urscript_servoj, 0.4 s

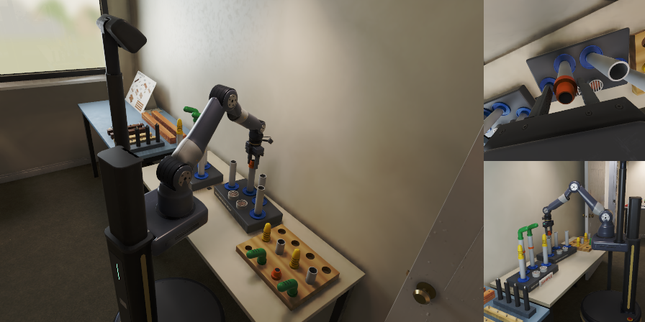R joints 0 51 70 0 59 20, 595 0 244, -1 0 -100, -34 -94 1, 52. Torso joints 585. Base. Camera -616 -822 1085, 70 52 -49, 63 -77 8
servoj([-0.0002, 0.8966, 1.2286, -0.0029, 1.0228, 0.3465])
rq_move(134)
set_torso([0.585])
set_base([0.000, 0.000, 0.0000])

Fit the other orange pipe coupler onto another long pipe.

servoj([0.0000, 0.8754, 1.2292, -0.0029, 1.0434, 0.3461])
rq_move(111)
set_base([0.000, 0.000, 0.0001])
